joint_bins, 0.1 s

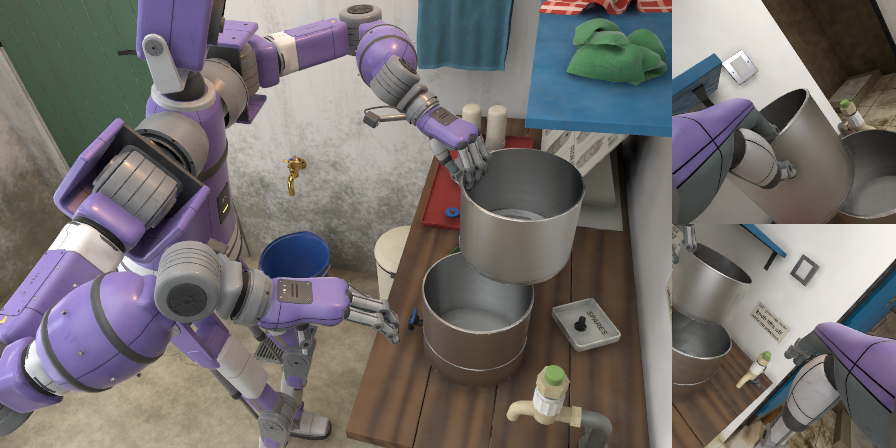R joints 147 108 -113 136 -98 57 -167, 379 -320 349, 29 10 -95, 90 30 31, 96, tips 15 -12 123, 21 106 124, 4 106 125, -13 107 122. L joints 99 53 -83 124 42 -49 54, 502 54 317, 35 -21 -91, -76 51 -41, 0, tips 17 -42 124, 21 -54 125, 6 -51 125, -12 -53 121. Torso joints 504. Base. Camera 538 -721 921, -26 70 -66, 96 25 -12

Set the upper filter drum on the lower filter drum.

128 128 128 128 128 128 128 255 128 128 128 128 128 128 128 128 128 128 128 128 126 121 129 135 123 119 134 0 128 128 128 128 128 128 128 128 128 128 128 128 128 128 128 128
